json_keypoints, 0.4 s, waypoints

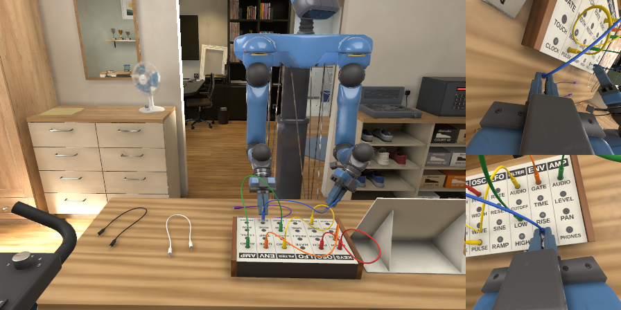R 574 -217 900, 65 0 -76, 1 -100 0, 9. L 505 47 901, 27 -52 -81, 17 -80 58, 10. Base. Camera 1521 -324 1469, -94 0 -35, -1 100 1
{"right": {"points": [496.2, -217.6, 991.8, 573.5, -202.5, 900.1, 573.7, -231.6, 900.1]}, "left": {"points": [472.4, 109.9, 998.3, 507.6, 34.8, 910.2, 502.5, 59.2, 892.7]}, "base": [0.0, 0.0, 0.000]}

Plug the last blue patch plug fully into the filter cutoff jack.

{"right": {"points": [496.4, -217.9, 982.2, 573.8, -207.1, 890.5, 573.9, -227.5, 890.5]}, "left": {"points": [472.4, 109.9, 998.4, 506.8, 38.8, 907.5, 503.4, 55.2, 895.7]}}
